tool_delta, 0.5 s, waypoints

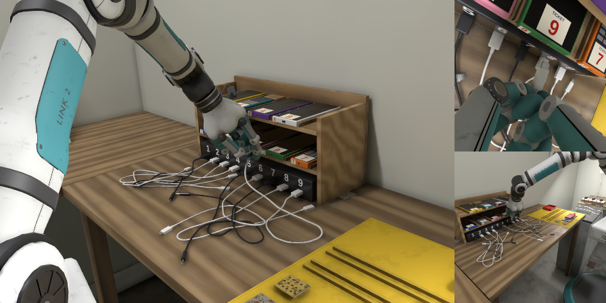R 27 357 946, 51 85 13, 25 0 -97, 6, tips 0 -7 144, -21 7 91, 7 9 148, 13 2 116, 11 -10 115. Base. Camera 459, -2 34 94, 100 7 0

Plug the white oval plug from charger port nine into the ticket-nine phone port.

R504489523500500499494t500503498i501500503m499498499r499495496l502503495 B500500500
